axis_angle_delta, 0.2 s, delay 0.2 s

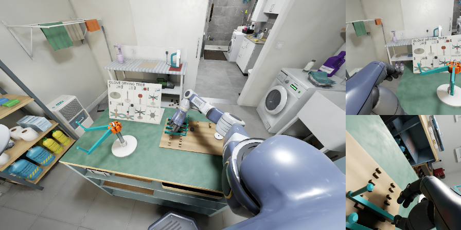R 530 -297 940, 26 33 -91, -69 72 6, 21, tips 15 28 124, 24 65 125, 7 64 125, -10 41 66, -21 39 60. L 516 349 1169, 15 -58 -80, -92 21 -32, 96, tips 15 12 123, 21 -106 124, 4 -106 125, -13 -107 122, -28 -104 102. Base. Camera 106 -42 1532, 63 -36 -69, -50 -87 0

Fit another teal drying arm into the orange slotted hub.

right position: -0.5 -1.7 -3.0; rotation: 0.01 -0.11 0.99 7.0; gripper: 2.1; thumb: 0.0 0.0 0.0; index: 0.1 0.0 0.0; middle: 0.1 0.0 0.0; ring: 0.0 0.0 -0.1; little: 0.0 0.0 0.0
left position: 0.0 0.0 0.0
base: 0.0 0.0 0.0
